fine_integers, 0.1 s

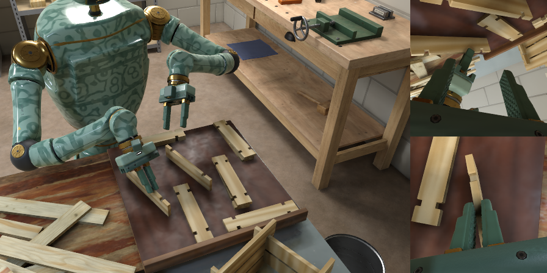R 607 -153 69, 63 -1 -78, 0 -100 1, 9. L 512 9 162, 55 -56 -62, 84 34 43, 57. Base. Camera 1289 -551 856, -59 52 -61, 66 75 0
60718,-15298,6867,29542,20,10517,895,51210,906,16234,14239,17353,-1192,5728,0,0,0

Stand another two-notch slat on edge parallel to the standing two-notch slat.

60771,-15299,6503,29538,20,10520,15,51209,908,16237,14237,17351,-1193,5728,0,-21,5
